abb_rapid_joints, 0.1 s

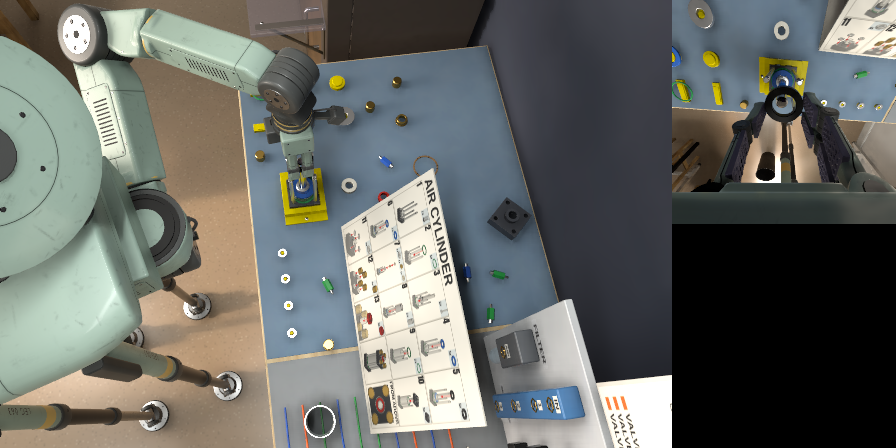R joints -87 111 55 129 52 101 -41, 508 65 1026, 0 0 -100, -21 -98 0, 46. Torso joints 617. Base. Camera 368 -359 1938, 16 29 -95, 91 -42 2
MoveAbsJ [-86.7,110.7,55.3,129.0,51.6,100.7,-40.8], vmax, fine, tool0;
g_MoveTo 45.8;
Set_torso [616.9];
Set_base [0.0,0.0,0.0];

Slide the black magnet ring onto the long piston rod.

MoveAbsJ [-86.7,109.4,57.7,131.5,53.9,98.9,-41.0], vmax, fine, tool0;
g_MoveTo 39.8;
Set_base [-0.1,0.0,0.0];
